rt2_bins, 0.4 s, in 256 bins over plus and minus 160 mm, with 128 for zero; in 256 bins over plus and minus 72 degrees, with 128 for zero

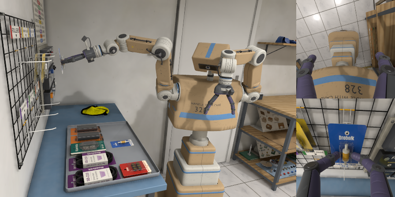R 163 -813 440, 20 -92 -33, -98 -22 0, 23, tips 0 -19 146, 0 20 146. L 281 -42 238, 0 0 -100, 0 -100 0, 126, tips 0 75 146, 0 -74 147. Base. Camera 1189 -555 566, -95 15 -28, 13 99 7

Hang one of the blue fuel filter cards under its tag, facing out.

0 130 115 122 126 128 129 240 128 128 128 128 128 128 128 128 128 128 128 128 0 128 128 128 128 128 128 128 128 128
